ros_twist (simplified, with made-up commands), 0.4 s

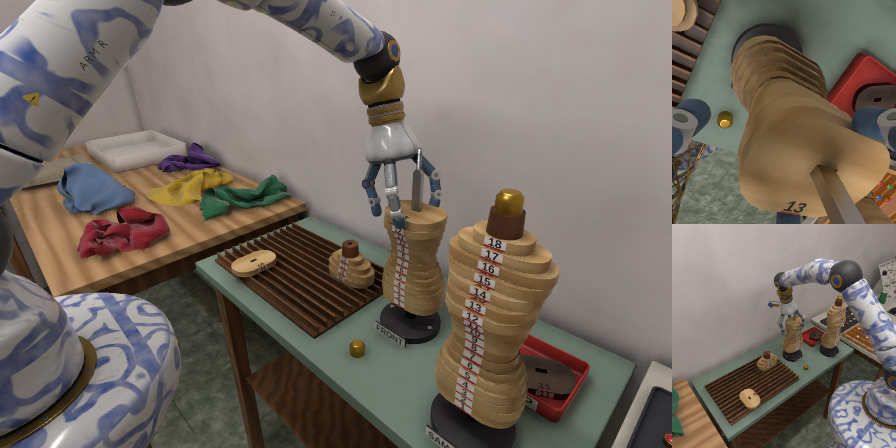R 615 -64 995, -1 -26 -97, 1 -97 26, 97, tips 0 -59 147, 46 30 147, -45 30 147. Base. Camera 121 -441 1275, 60 67 -44, 73 -68 -4

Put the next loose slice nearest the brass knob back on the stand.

twist: {linear: {x: 0.000, y: 0.000, z: 0.000}, angular: {x: 0.00, y: 0.00, z: 0.00}}
gripper: {position: 0.102}
thumb: {thumb_x: 0.000, thumb_y: 0.000, thumb_z: 0.000}
index: {index_x: 0.018, index_y: -0.002, index_z: 0.000}
middle: {middle_x: -0.017, middle_y: -0.002, middle_z: 0.000}
cmd_vel: {linear: {x: 0.000, y: 0.000}, angular: {z: 0.000}}
